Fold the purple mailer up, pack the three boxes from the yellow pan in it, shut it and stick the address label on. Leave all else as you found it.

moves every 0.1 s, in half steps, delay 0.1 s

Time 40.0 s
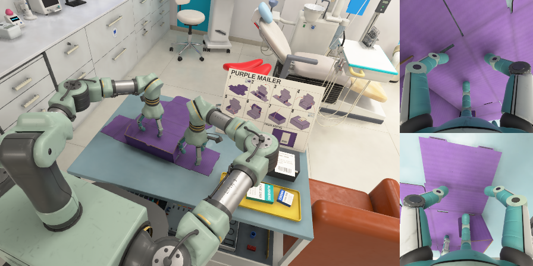C544 R508693417500600500425500434076t500454647i540523647m461521647e551624362 L462698457500600499540501592076t500546646i539477646m460477646e402632422

R476498502500532500500m498502500 Lm493498501
R472498501500532500500
R470498500500534500500 Li502501502
R469500499500534500500m499502500
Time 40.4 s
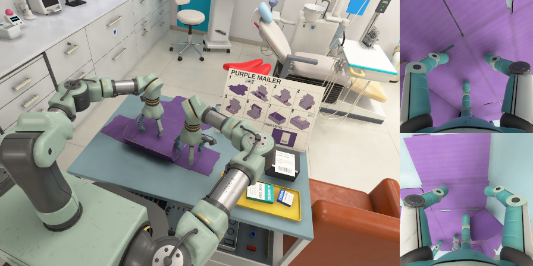C544 R504693417500600501413500451076t500454647i540523647m460522647e548625363 L462698457500600499540501592076t500546646i539477646m460477646e402632422

R470500497500534500500
R469500494500532500500 Lm493498502
R467500493500532500500
R465498492500532500500
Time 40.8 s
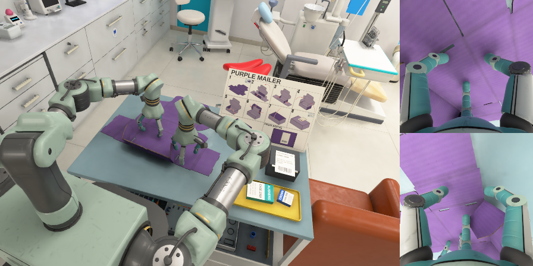C544 R498693416500600501405501470077t500454647i540523647m460523646e546626365 L462698457499600499540501592076t500546646i539477647m460477646e402632422

R466498490500532500500 Lm492498502
R461498487500526500500m500501501 Li503501502
R459500484500520500500 Li503501501
R460500482
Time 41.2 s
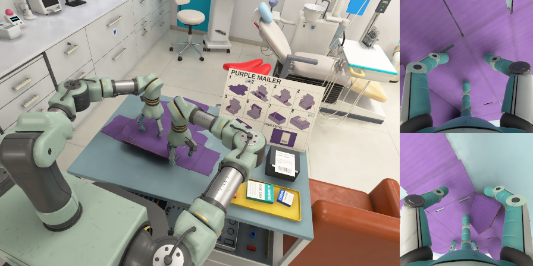C544 R491693414501600501401501487077t500454647i540523647m459523647e543627367 L462698457500600499540501592076t500546646i539477647m461477647e402632422

R465500481
R478498490m501501500
R492496502m501501499
R502492524
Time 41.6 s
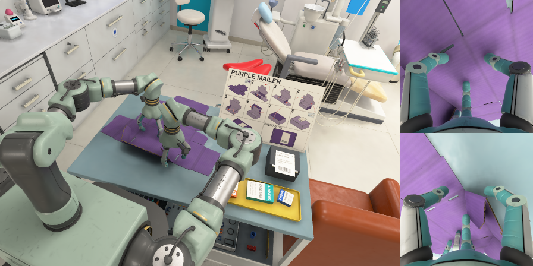C544 R486692412501600501401501489077t500454647i540523647m460523647e541628368 L462698457500600499540501592076t500546646i539477646m460477647e402632422

R508488539
R509482549
R511472545 Li504501501m491498501
R508440527 Li504501502
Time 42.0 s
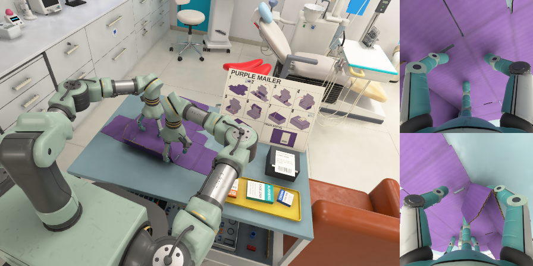C544 R488690420500600500401500489078t500454647i542524647m460524646e537626370 L462698457500600499540501592076t500546646i539477646m460477647e402632422

R501414507i497499500m500499500
R497426496i496498499
R498462495
Ri499500500
